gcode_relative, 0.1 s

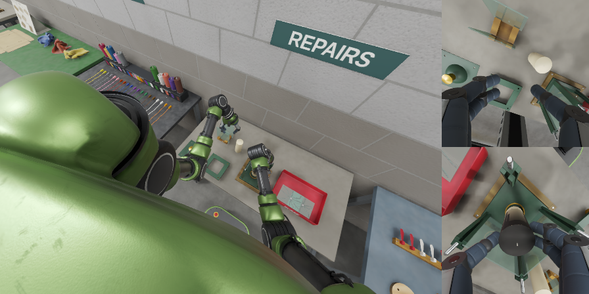R 488 15 169, -2 2 -100, -70 71 3, 41, tips 0 -29 144, 12 29 146, -12 29 146. L 565 281 251, 0 0 -100, 32 -95 0, 46, tips 0 32 145, 12 -31 146, -12 -30 146. Base. Camera 89 37 1018, 40 26 -88, 54 -84 0

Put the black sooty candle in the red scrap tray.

T1 G91 G1 X0.3 Y0.3 Z18.7 A0.0 B0.0 C0.0 S25.8
T2 G91 G1 X0.0 Y0.0 Z0.0 A0.0 B0.0 C0.0 S45.1
